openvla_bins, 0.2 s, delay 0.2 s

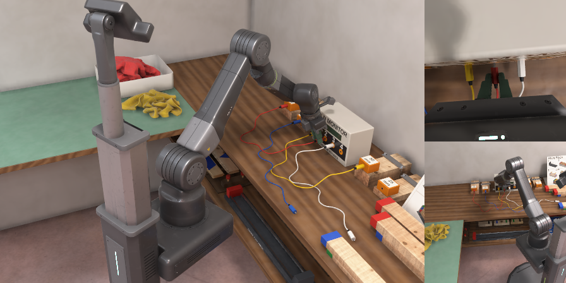R 413 -10 2050, 31 73 61, 40 48 -78, 14. Base. Camera 1944, 0 -85 -52

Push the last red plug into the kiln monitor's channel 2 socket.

134 127 131 128 128 128 0 128 128 128
